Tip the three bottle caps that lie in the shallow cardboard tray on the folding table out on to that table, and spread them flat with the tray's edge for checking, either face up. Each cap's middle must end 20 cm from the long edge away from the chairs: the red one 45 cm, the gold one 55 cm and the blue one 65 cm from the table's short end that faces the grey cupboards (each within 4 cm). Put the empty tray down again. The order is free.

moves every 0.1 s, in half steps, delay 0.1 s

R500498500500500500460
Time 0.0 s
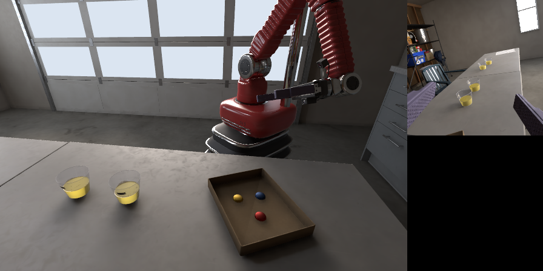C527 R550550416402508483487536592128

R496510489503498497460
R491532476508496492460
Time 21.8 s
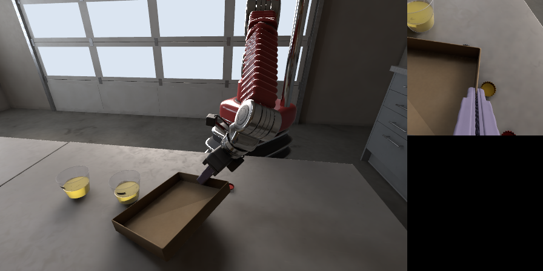C527 R498604377456584532559500580002

hold
hold
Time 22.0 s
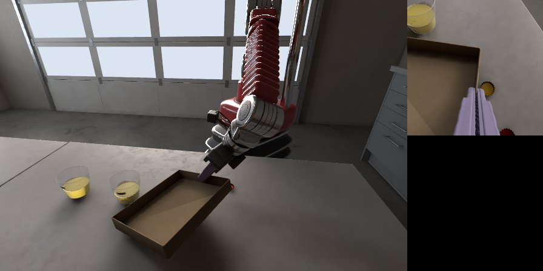C527 R498602376456584533559500580002

hold
R512488499502490505500
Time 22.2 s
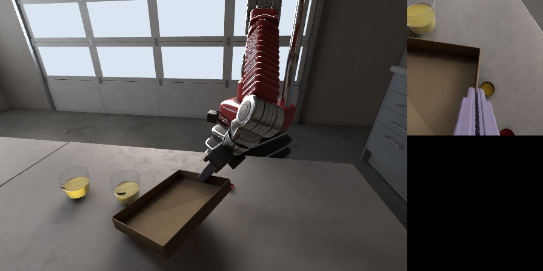C527 R498602376456584533559500580002

R522478494505480509500
R532476492506472511500
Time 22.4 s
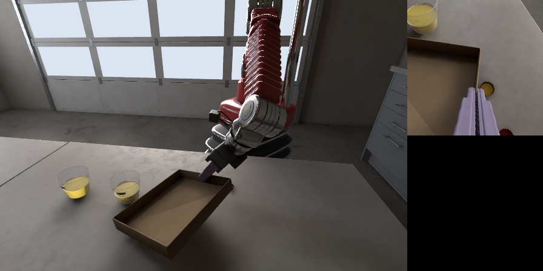C527 R500601376453582531556500583002

R534484491506468511500
R539494491506466511500
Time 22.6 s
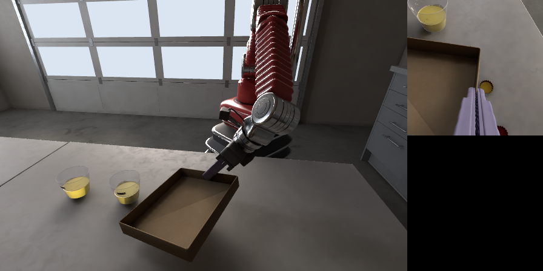C527 R503599375447580528547500588002

R540500489504466511500
R540504489504466511500
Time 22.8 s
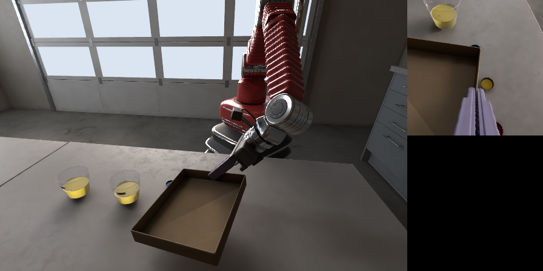C527 R507599374440577523536500593002

R541504487501464512500
R541506485501464512500
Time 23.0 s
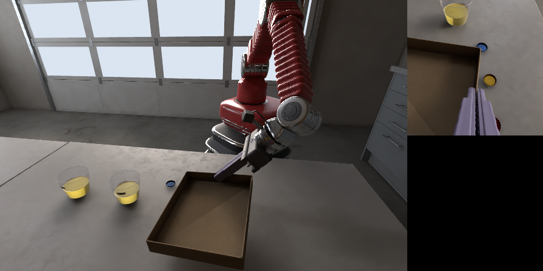C527 R511599373435574516524500597002

R542508488500464509500
R542508488501466507500
